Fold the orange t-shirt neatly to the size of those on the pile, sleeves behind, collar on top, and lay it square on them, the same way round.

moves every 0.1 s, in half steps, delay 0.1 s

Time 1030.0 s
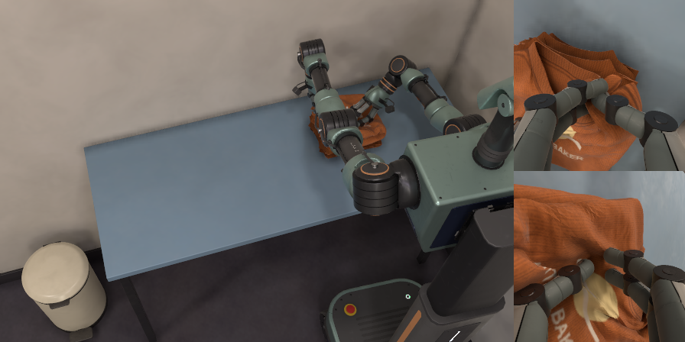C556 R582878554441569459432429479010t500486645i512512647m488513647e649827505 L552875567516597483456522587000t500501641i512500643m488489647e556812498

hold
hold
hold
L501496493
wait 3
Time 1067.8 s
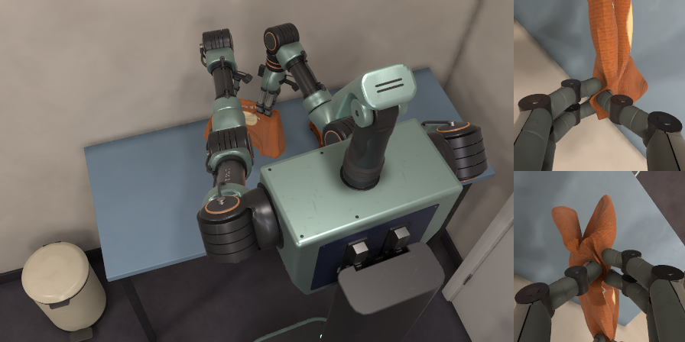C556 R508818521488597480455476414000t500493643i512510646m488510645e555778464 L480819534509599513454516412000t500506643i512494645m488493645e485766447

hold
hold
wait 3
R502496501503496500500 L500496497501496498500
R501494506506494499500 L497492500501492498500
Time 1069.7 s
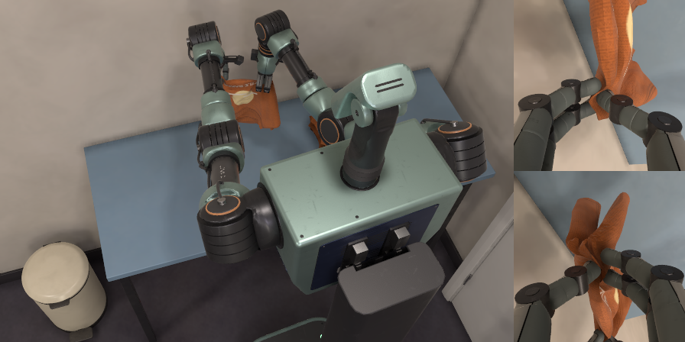C556 R505812540493599509486507401000t500493643i512509645m488510645e551771469 L474812544513595528487530405000t500506643i512494645m488493645e480762449

R496484535518480499500 L495484514508482499500
R496484535520482500500 L496482515508480499500
R494484534520482500500 L495484514509480502500
R494484534518482499500 L495484514509482502500t500483490
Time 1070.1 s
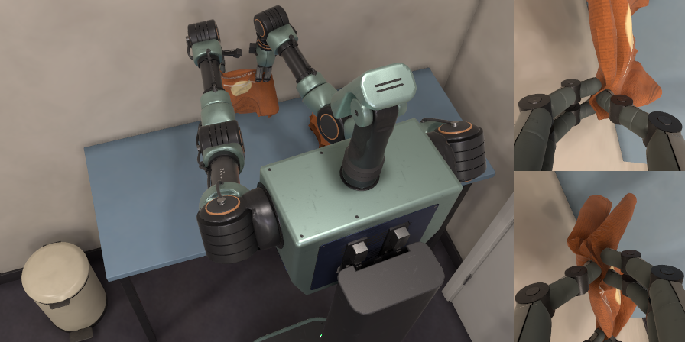C556 R503809548491597521500521402000t500494643i512509645m488510645e551769470 L472809548509593535501535407000t500506643i512494645m488493645e480762448

R493484535520482500500 L495484514510482500500
R493484535519482502500 L493484515509482502500
R494486534519480502500 L495486514507482501500
R494484534519482502500 L496484515507482501500
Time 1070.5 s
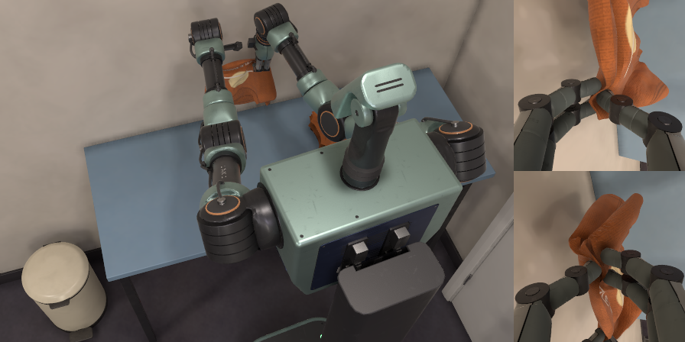C556 R501806556487594532513534407000t500494643i512509645m488510645e552767471 L470806552503591542513541410000t500506643i512494645m488493645e481762449

R495486529516484502500 L499486512509482502500
R494486524513486503500 L498486509506486502500
R496492515510490503500 L499490504504490501500
R498492509508494503500 L499490502504494501500
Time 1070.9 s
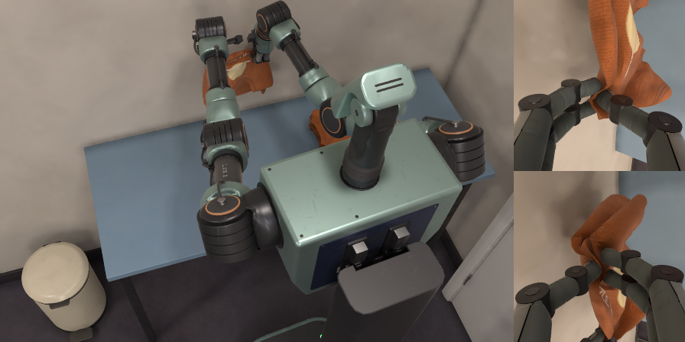C556 R499804564481590540523544413000t500494643i512509645m488510645e553766473 L469804555497589546523546414000t500506643i512494645m488493645e482761449

R500496503
R501496498502498501500 L501498496500498500500
L501498496
hold
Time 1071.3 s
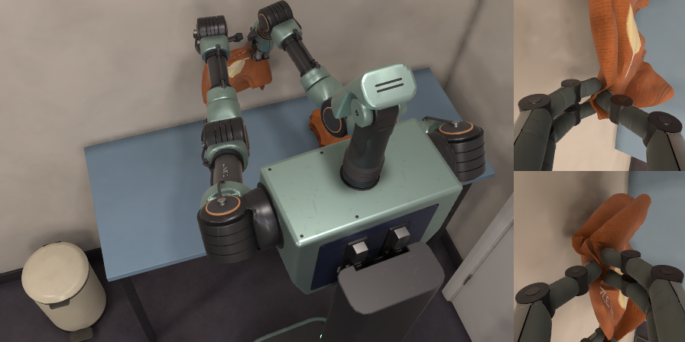C556 R499803565478588542525547415000t500494643i512509645m488510645e553767473 L469803556495588547525547415000t500506643i512494645m488493645e483761449

hold
hold
hold
hold
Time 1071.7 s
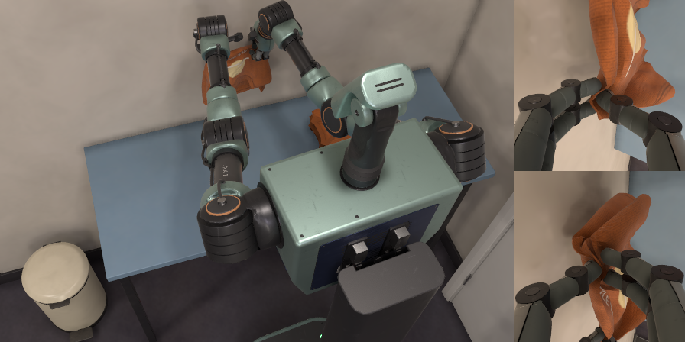C556 R499803565478588542525547415000t500494643i512509645m488510645e553767473 L469803556495588547526547415000t500506643i512494645m488493645e483760450

R501500496 L501500496
R501508496e499502507 L501508496e498502503
R502522497e499516507 L501522496e498518503
R502536497e501530506 L501536496e498532503
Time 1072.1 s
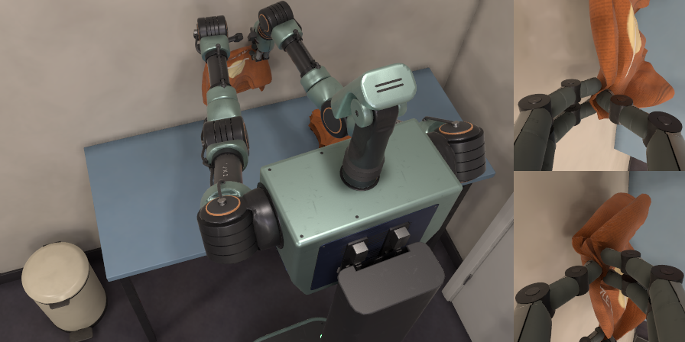C556 R499804565478588542525547415000t500494643i512509645m488510645e553767473 L469804556495588547526547415000t500506643i512494645m488493645e483761450

R501546498e501536506 L501548496e496536502
R500550497e501536506 L501550496e496536502
R501544496e501534506 L501544496e496534502
R502534494e499532504 L501534496e496532505
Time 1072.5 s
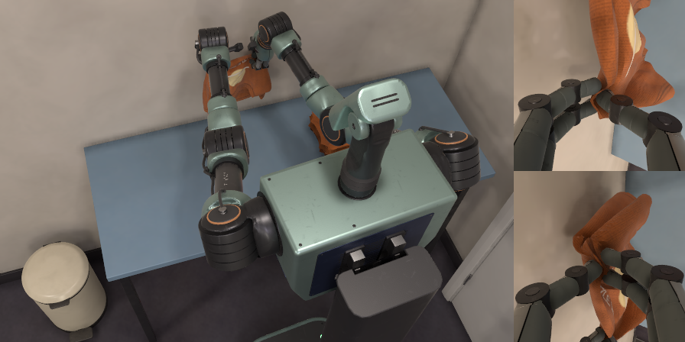C556 R499814566478588542525547415000t500494643i512509645m488510645e553776473 L469814556495588547526547415000t500506643i512494645m488493645e483770449

R502534494e501532506 L501532496e496532505
R502538497e501532506 L502536494e498534503
R502540497e501534506 L502540494e498534503
R501534498e501530506 L501536496e498532503
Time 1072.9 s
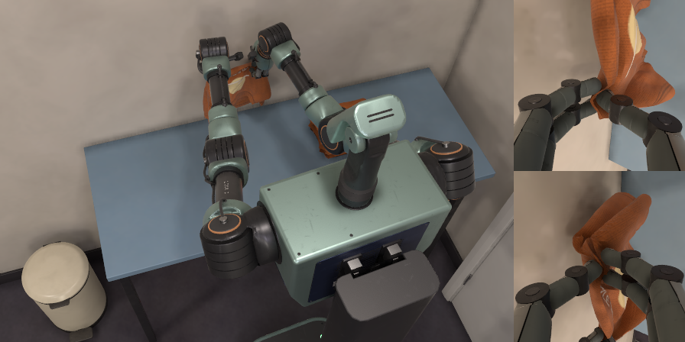C556 R499823565478588542525547415000t500494643i512509645m488510645e553785473 L469822556495588547526547415000t500506643i512494645m488493645e483778449

R501536496e501532506 L500536497e496532505
R501536496e499532504 L501534496e496532505
R501534496e499532504 L501532496e498532503
R502522497e499528507 L501522496e496528505
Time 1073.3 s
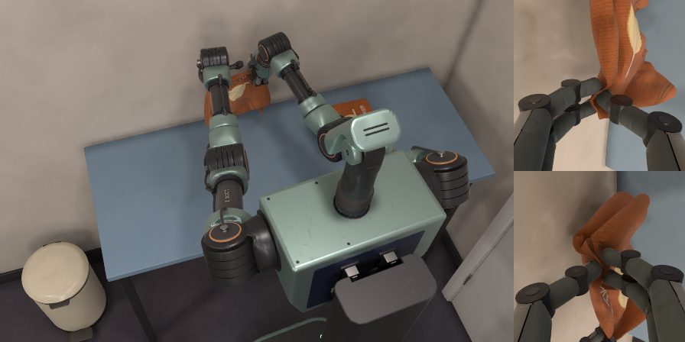C556 R499831565478588542525547415000t500494643i512509645m488510645e553793473 L469831556495588547526547415000t500506643i512494645m488493645e483787449

L501508496
hold
R501496496
hold
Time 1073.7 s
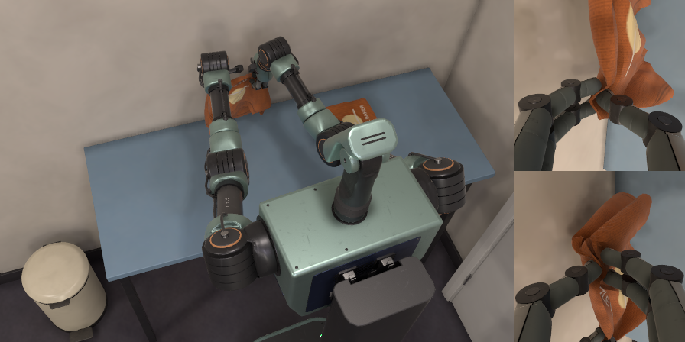C556 R499834566478588542525547415000t500494643i512509645m488510645e553798474 L469834557495588547526547415000t500506643i512494645m488493645e483791450

L501500496
hold
hold
hold
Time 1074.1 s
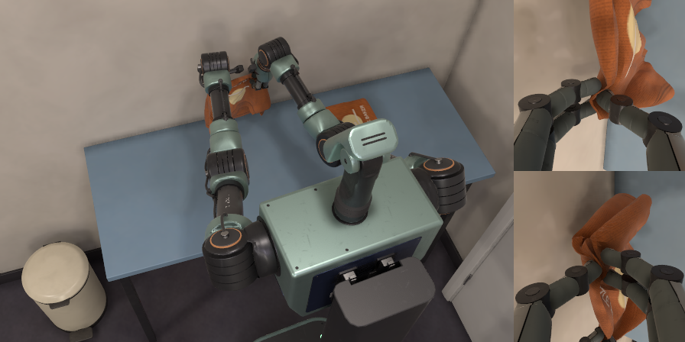C556 R499834565478588542525547415000t500494643i512509645m488510645e553798473 L469834556495588547526547415000t500506643i512494645m488493645e483791450

hold
hold
hold
hold
hold
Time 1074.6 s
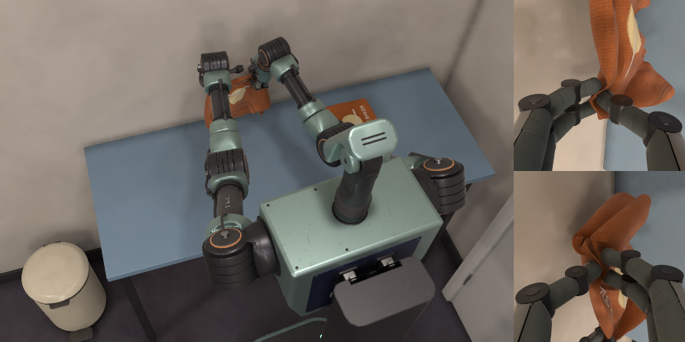C556 R499834565478588542525547415000t500494643i512509645m488510645e553798473 L469834556495588547526547415000t500506643i512494645m488493645e483791450

hold
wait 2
R501500496 L501500496
R501504496 L501506496
R501512496498500499500 L502512494500502500500
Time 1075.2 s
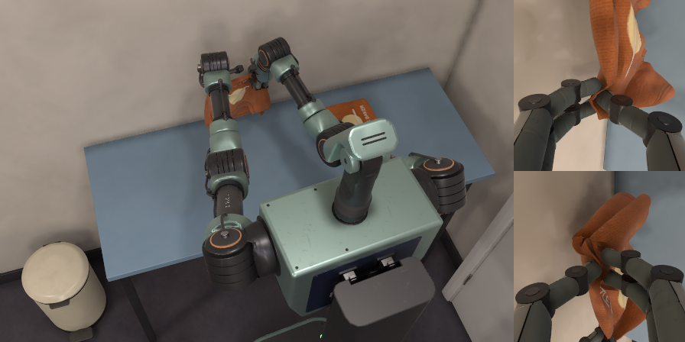C556 R499834565478588542525547415000t500494643i512509645m488510645e553798473 L469834556495588547526547415000t500506643i512494645m488493645e482791450

R502518494 L502516491497502500500
R503520492497500498500 L502520491496500499500
R505524491496500499500 L501522488
R506524489496500499500 L503526487496500499500
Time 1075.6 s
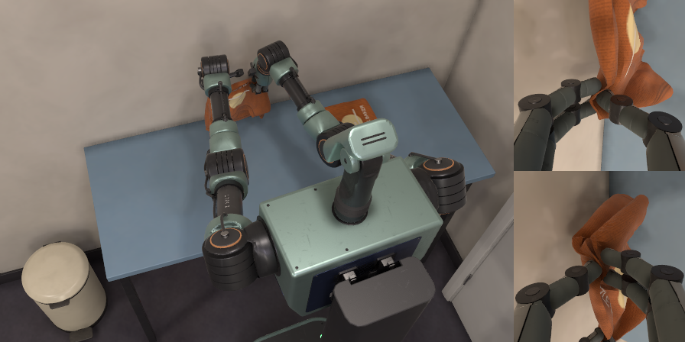C556 R499839565479589540526545414000t500494643i512509645m488510645e553798473 L469839556496589545525545414000t500506643i512494645m488493645e482791450

R505524486494500498500 L504526485494500498500
R505524484492500497500 L507522485494500498500
R508524483491500498500 L508524481492500497500
R512526479490500500500 L510526477491500495500
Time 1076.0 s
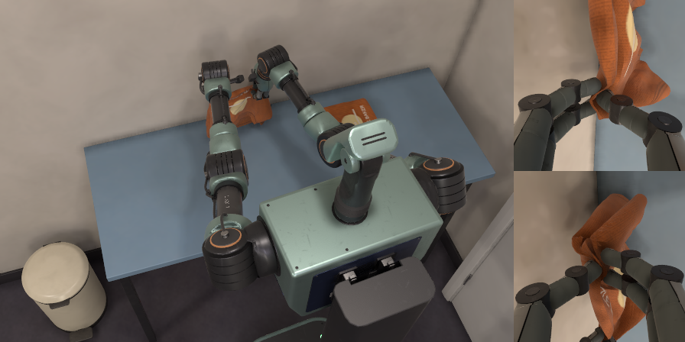C556 R500845562481591536526540412000t500494643i512509645m488510645e554798473 L470845553497591542526541413000t500506643i512494645m488493645e482792449

R516526477490498500500 L512526474490500497500
R515526474488498499500 L515526471490502497500
R516526472488500499500 L516524472488502496500
R516528469487500497500 L516528469488500496500
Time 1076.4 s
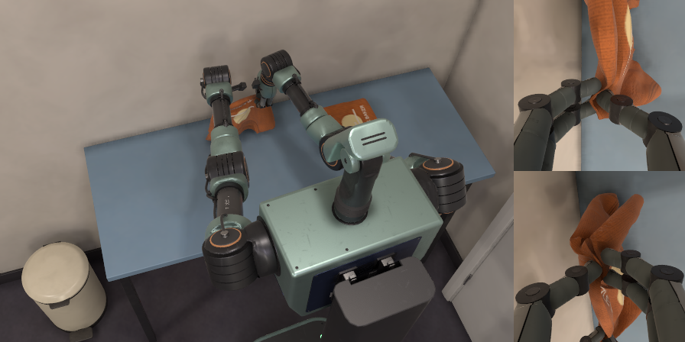C556 R503851558481594528527533410000t500494643i512509645m488510645e555801473 L473851549500594534526533409000t500506643i512494645m488493645e482793449

R516528469488500496500 L515528468488500496500
R517532465488500496500 L517532462488500496500
R517532465487500497500 L517530462488500496500
R516530467487500497500 L517530462487500497500
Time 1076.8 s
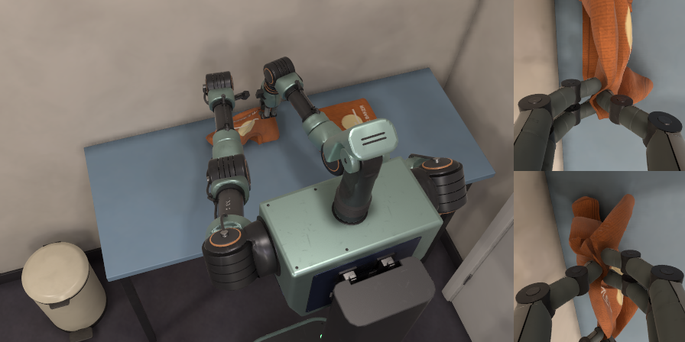C556 R506858551484597520528524407000t500494642i512509645m488510645e557804471 L476858542503596526528524407000t500506643i512494645m488493645e483795448

R517526468490500497500 L516526467488500499500
R512520474492500497500m500484493 L511520473491500498500
R509512482494500498500 L508512481494500498500
L503506487
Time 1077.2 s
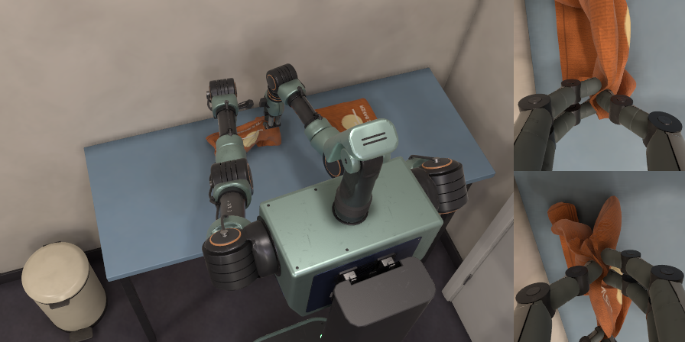C556 R509864546486598513528516405000t500494642i512509646m488510645e558808469 L479864537505598519528517405000t500506643i512494645m488493645e485798447

R502500494
hold
hold
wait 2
L499496494
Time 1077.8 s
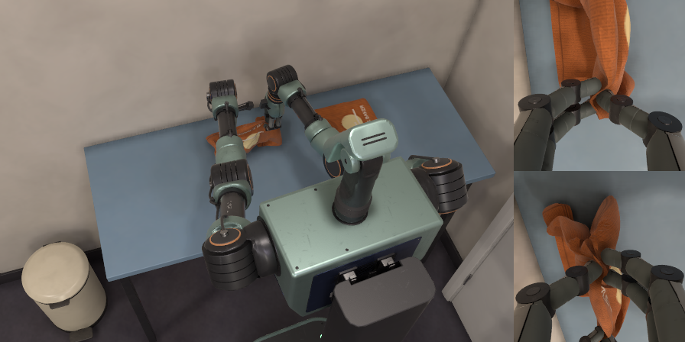C556 R510864545486598512528515405000t500494642i512509646m488510645e558808469 L480864536505598518528516405000t500506643i512494645m488493645e485798446

hold
hold
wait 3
R502500494498500499500 L502498491498500499500
R504504488496500499500 L504504485496500499500
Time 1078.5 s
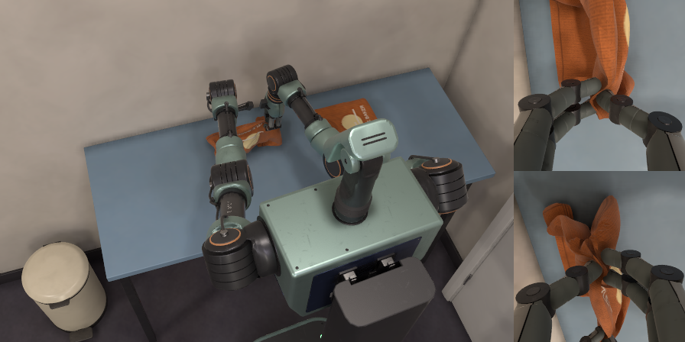C556 R510864545486598512528515405000t500494642i512509646m488510645e558808469 L479864536505598518528516405000t500506643i512494645m488493645e485798446

R506510482494500498500 L506510479494500498500
R508516476491500498500 L508514473492500497500
R509520472491500498500 L508518471490500497500
R512522469488500499500 L509522469490500497500
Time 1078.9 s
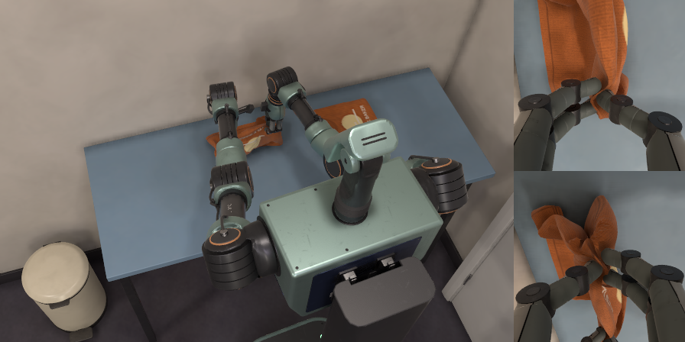C556 R511866542487599508528511405000t500494642i512509646m488510645e559809468 L481867533507599514528511405000t500506643i512494645m488493645e485800445

R512524469488500499500i500484493 L510522467490500497500
R511522470488500499500 L509524466491500495500
R509524469488500499500 L509522466491500495500
R509524469490498500500 L509524466491500495500
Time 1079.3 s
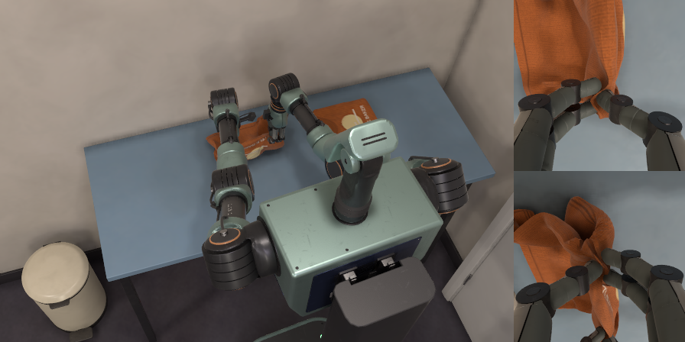C556 R513872536489599499528503404000t500494642i512509646m488510646e560811467 L483872527510599506528503404000t500506643i512494645m488493645e485802444

R510526467490498500500i500484492 L507524468491500495500
R510526467490500500500 L507526468489500494500
R509526466488502499500 L509526466489500494500
R507526468490500500500 L509526466491500495500
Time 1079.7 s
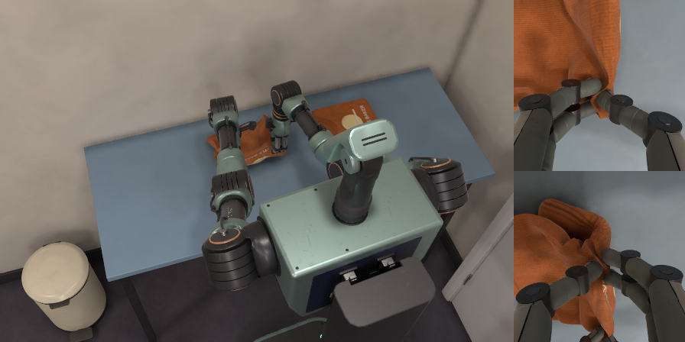C556 R515878530489599492529495404000t500494642i512509646m488510646e561814465 L485878521514599499528495404000t500506643i512494645m488493645e485804443

R509528469490500500500 L507528465491500495500
R510530467490500500500 L509528466492500494500
R509528469489500501500 L507526468492498494500
R509524472490500503500 L508524471492498494500
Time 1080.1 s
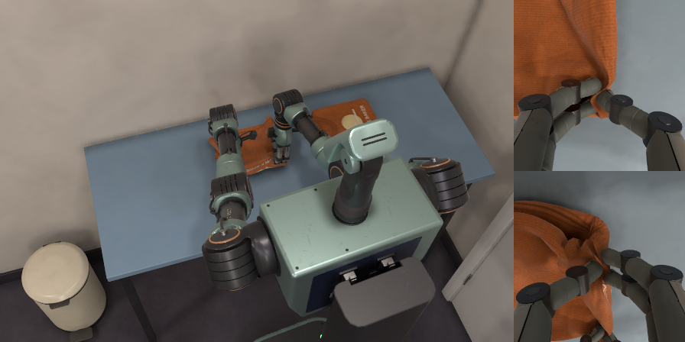C556 R517884523490598484528488405000t500494642i512509646m488510646e562816463 L486884514518598493528488405000t500506643i512494645m488493645e485806441

R509518479494500501500 L506518476495500496500
R505512484497500500500 L503512482497500498500
R502504491497500500500 L501504488
hold
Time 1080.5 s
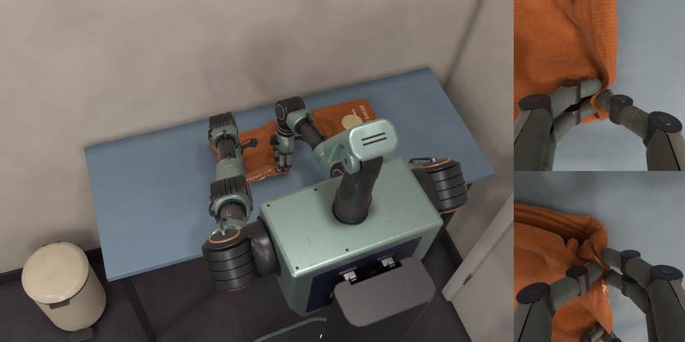C556 R519889519489597479529483406000t500494642i512509646m488510646e564818462 L488889510521597489528483406000t500506643i512494645m488493645e484807441

hold
hold
R502500497 L502498494
R502502494 L501502493501500498500
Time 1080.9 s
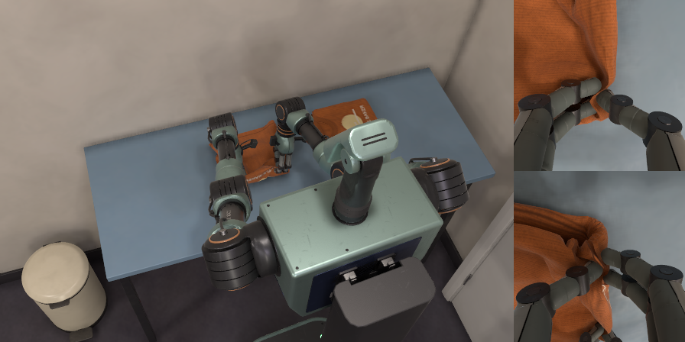C556 R518889519489597478529482406000t500494642i512509646m488510646e564817463 L488889510521597489528483406000t500506643i512494645m488493645e484807441

R503504492500502503500 L502504491
R502504494 L500504490
R502506494 L502504491500500497500
R501506493t500517491 L502504491
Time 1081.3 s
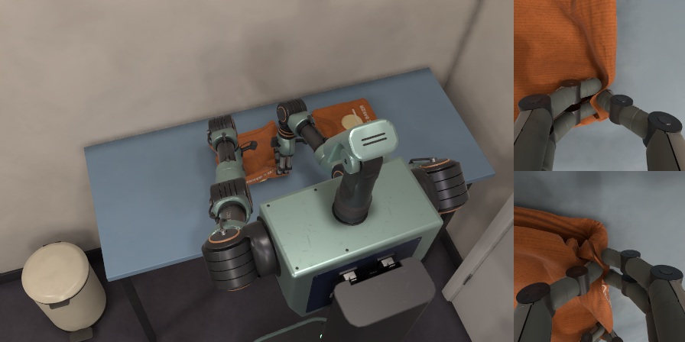C556 R519891518487597479528483406000t500494642i512509646m488510646e564818462 L488891509522597489528483406000t500506643i512494645m488493645e484809439

Rt500511495i500488495m500488495 Lt500488494i500510495m500511495
Rt500499500i500498499m500498499 Lt500501500i500500499m500500499
Rt500490503i500505501m500504501 Lt500510502i500492501m500493501
Rt500489503i500506501m500505501 L501498496t500511503i500491502m500491502
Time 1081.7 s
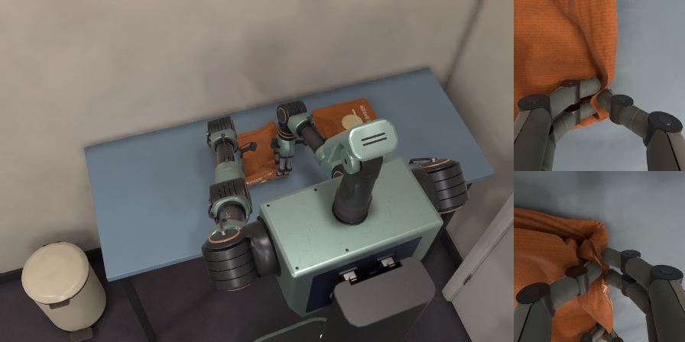C556 R519891518487597478528483406000t500493643i512510646m488511646e564819462 L488891508523597489528482406000t500507643i512492645m488492645e484809439

Rt500489503i500507501m500505501 Lt500510503i500491502m500491502
Rt500493501i500503500m500503500 Lt500504501i500496501m500496501
Rm500501500 Li500499500m500499500
Rt500495500i500503500m500504500 Lt500503500i500496500m500496500
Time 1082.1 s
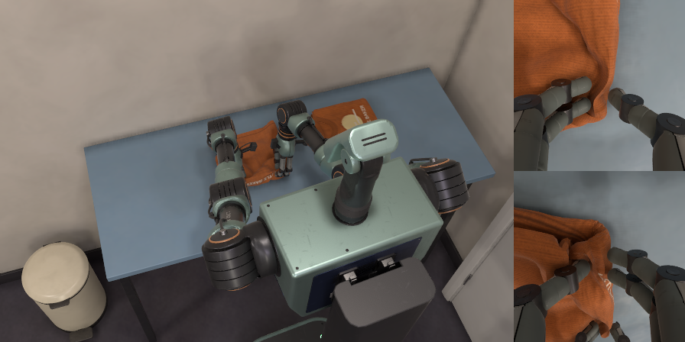C556 R519891518487597478528483406017t500482646i512516647m488516647e564819462 L488892508523597489528482406016t500517646i512484647m488484647e484808440

Lt500503500m500495500
Ri500503500 Li500497500m500496500
hold
Rt500495500i500505500m500504500 Lt500504500i500496500m500496500
Rm500504500 Lt500504500m500494500
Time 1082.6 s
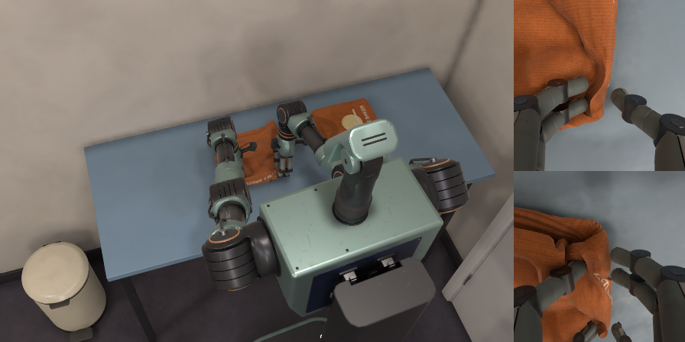C556 R519891518487597478528483406024t500478646i512519647m488519647e564819462 L488892508523597489528482406022t500520646i512481646m488481646e484808440

Rt500495500 Li500496500m500494500
Lm500495500
Rt500495500i500504500m500504500 Lt500504500i500496500m500494500
Li500496500m500494500
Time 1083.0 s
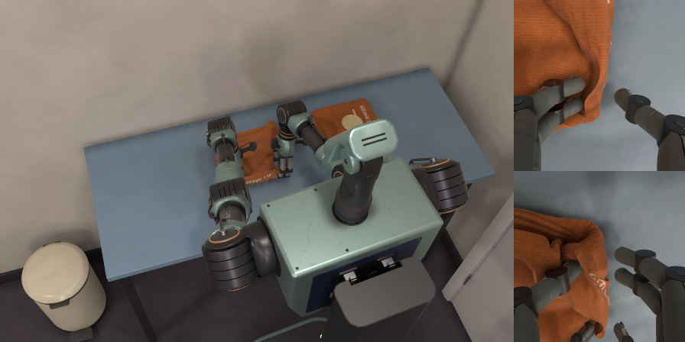C556 R519891518487597478528483406033t500473646i512523647m488523647e564819462 L488892508523597489528482406030t500524646i512477646m488476646e484808440

hold
hold
Rt500496500i500504500m500505500 Lt500505500i500495500m500495500
R501492498 L501490496m500495500
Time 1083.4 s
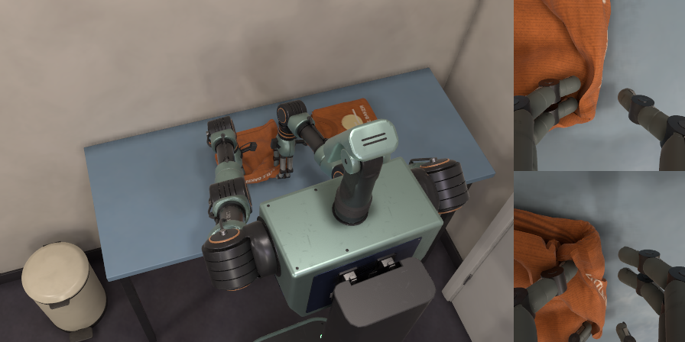C556 R519891518487597478528483406040t500469646i512526647m488526647e564819462 L488892508523597489528482406038t500527646i512474646m488471646e484808440

R501484498 L500482497
R503474500 L497474498502500501500m500498501
R502466501t500501500 L496466499m500502500
R502464504501498498500t500502500 L494464501500500503500m500503500
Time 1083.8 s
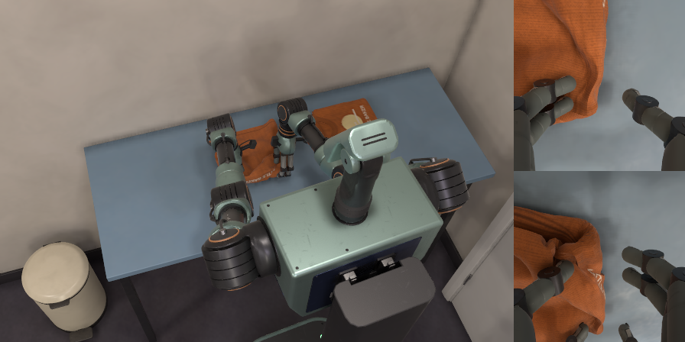C556 R519888518487597478528483406047t500466646i512530647m488531647e565819461 L487888508523597490528483406047t500532646i512470647m488466647e485810438

R502462507502498497500 L492462504499500504500
R501464511502500497500 L491464505499502504500
R501466511504500498500 L489466507502502504500
R502468514505498496500 L487468510504500505500
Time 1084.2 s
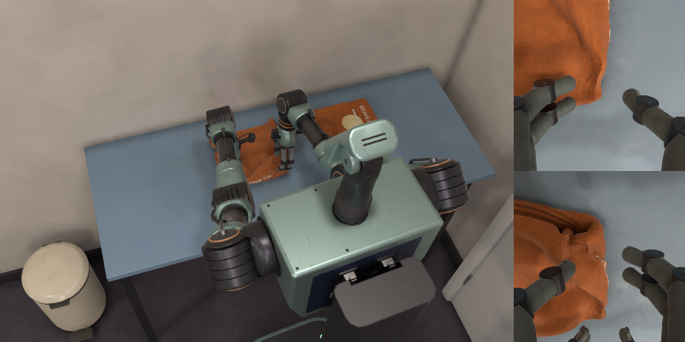C556 R519881520489597480528484405046t500468646i512530647m488531647e564818461 L486881510520597489528484405045t500532646i512469647m488469646e486811438

R501468516508498496500 L486468512505500506500
R498468522511500496500 L484468518507502508500
R498468529514500495500 L481468521509502512500
R497470533515500494500 L479468527512500514500
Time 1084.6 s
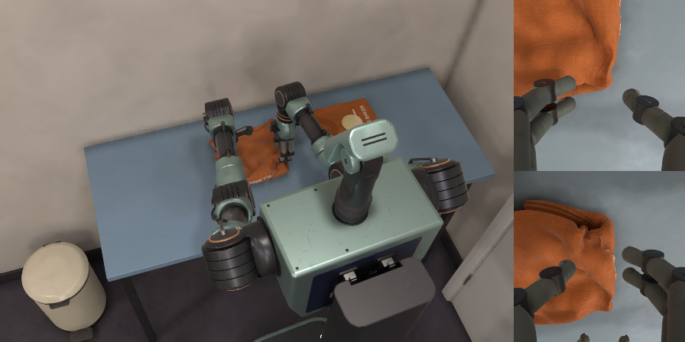C556 R519874525492599486528489405046t500468646i512530647m488531647e562817462 L482874514515599493528489405045t500532646i512469647m488469646e486810439

R497472533516500495500 L479472530513500513500
R498478529515500497500 L482478524510500510500
R498484519511498496500 L486484515507500508500
R501492508 L495492506
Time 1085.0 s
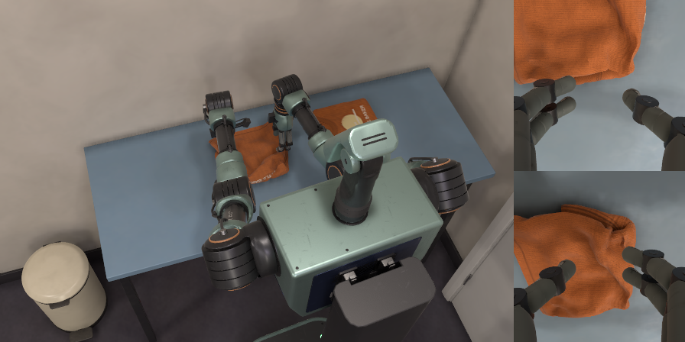C556 R518870532495600497528499404046t500468646i512530647m488531647e560815464 L477870519506600500529498404045t500532646i512469647m488469646e486808440

R500496500503500500500
R501498498
hold
B501500500
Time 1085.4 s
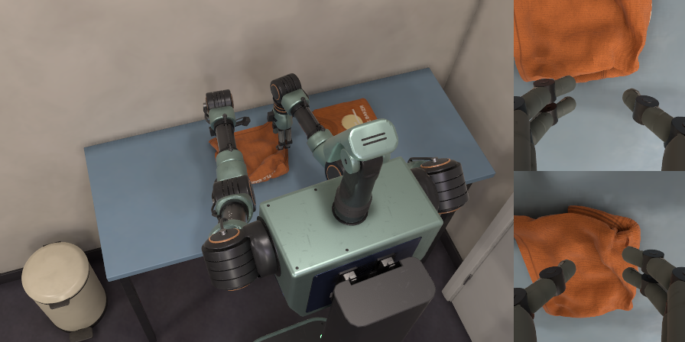C556 R518869533495600499529500404046t500468646i512530647m488531647e560814464 L477869520505600501529500404045t500532646i512469647m488469646e486807440

L500498497 B508499500
B520498500
B533497500
B542496500
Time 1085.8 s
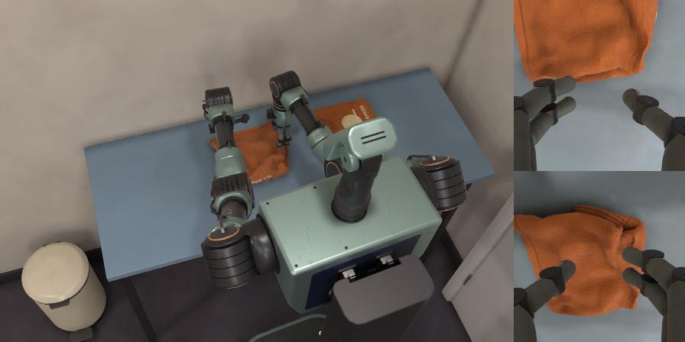C556 R517868537495600499529501404046t500468646i512530647m488531647e559814467 L476868524505600502529500404045t500532646i512469647m488469646e485807444

B547496499
B547496499
L502494494 B539496500
B527497500
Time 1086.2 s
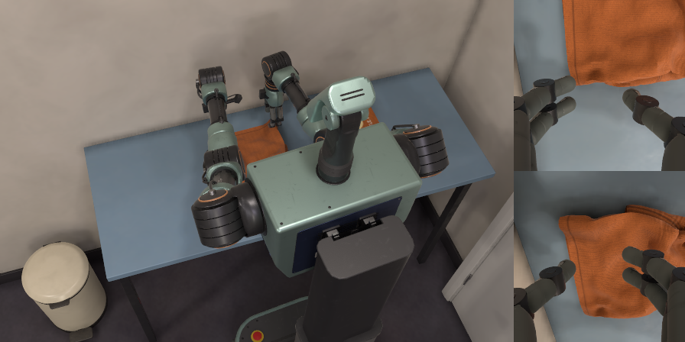C556 R511870558496600498529500404046t500468646i512530647m488531647e554814485 L470870545505600501528499404045t500532646i512469647m488469646e480807462

B512499500
hold
hold
hold
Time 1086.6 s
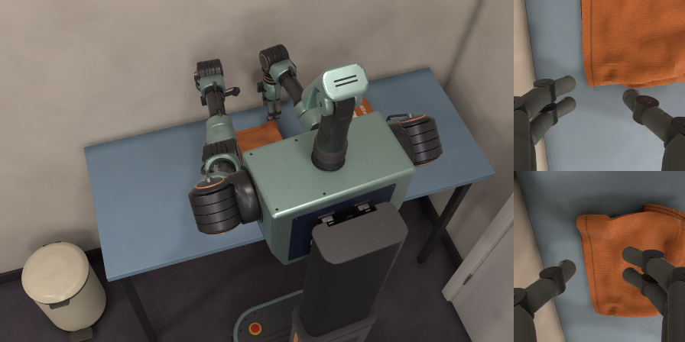C556 R510869561495600499529500404046t500468646i512530647m488531647e552815492 L469869549505600501528500404045t500532646i512469647m488469646e479808469

hold
hold
hold
hold
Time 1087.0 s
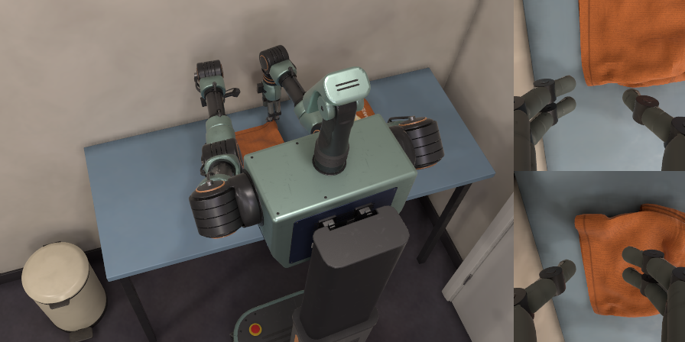C556 R510869562496600499529500404046t500468646i512530647m488531647e552814492 L469869549505600501528499404045t500532646i512469647m488469646e478807469

L502494494502500501500
L502496494
hold
R500502500
